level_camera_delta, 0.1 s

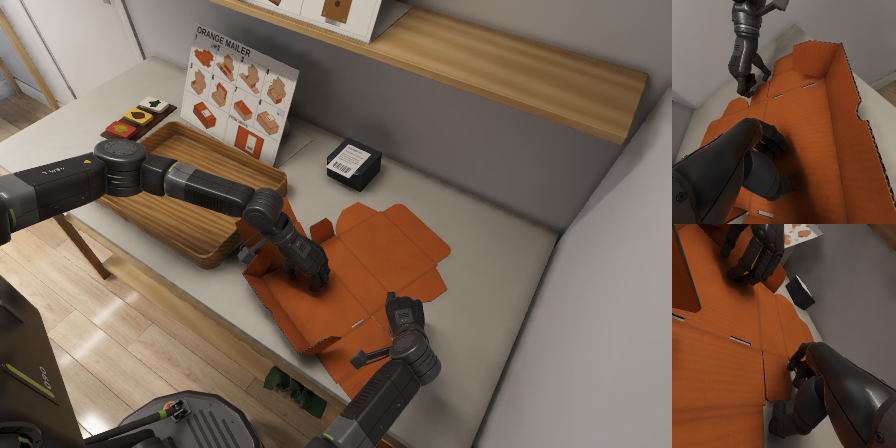R 148 891 419, 18 96 23, -15 -21 97, 29, tips 15 16 107, 16 78 107, 6 43 74, -10 40 66, -21 39 59. L -73 875 520, -7 100 4, -90 -8 43, 37, tips 15 -21 125, 21 -74 125, 4 -73 125, -12 -73 122, -27 -75 109. Base. Camera 894, 1 78 62, 100 -1 0

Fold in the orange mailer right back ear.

R494500508500500500501t500500500i500500500m500500500r500500500l500500500 L496518500502500504514t501501500i500479501m500493502r500500500 B500500500
